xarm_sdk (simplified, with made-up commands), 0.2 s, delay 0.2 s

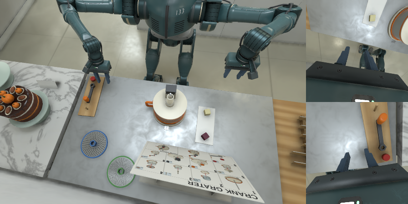R 456 -298 901, 31 2 -95, 7 -100 1, 44. L 405 330 1020, 0 0 -100, 2 -100 0, 44. Base. Camera 839 103 1648, -37 -14 -92, -19 98 -7
right.set_servo_cartesian([456.4, -297.6, 901.3, 179.6, -17.9, 4.1])
right.set_gripper_position(341)
left.set_servo_cartesian([404.9, 330.2, 1020.5, -179.8, 0.3, 1.1])
left.set_gripper_position(343)
base.move(0.0, 0.0, 0.0)

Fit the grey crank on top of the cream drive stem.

right.set_servo_cartesian([454.9, -381.3, 869.6, 179.3, -12.8, 4.5])
left.set_servo_cartesian([404.9, 330.2, 1020.4, -179.7, 0.3, 1.1])
base.move(0.1, 0.0, 0.0)
